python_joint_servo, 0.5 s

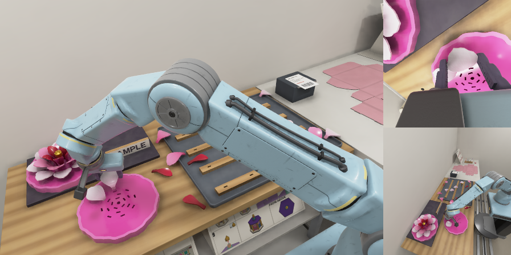R joints -43 55 -3 70 -29 52 58, 600 415 63, 29 -4 -96, -33 -94 -6, 51. Torso joints 530. Base. Camera -27 386 615, 74 -32 -59, -45 -89 -8
arm.servo_j([-0.742, 0.966, -0.046, 1.216, -0.509, 0.911, 1.004])
arm.gripper.move(0.051)
torso.move(0.530)
base.move(0.000, 0.000, 0.000)

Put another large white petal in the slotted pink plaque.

arm.servo_j([-0.749, 0.976, -0.053, 1.214, -0.513, 0.909, 1.011])
arm.gripper.move(0.043)
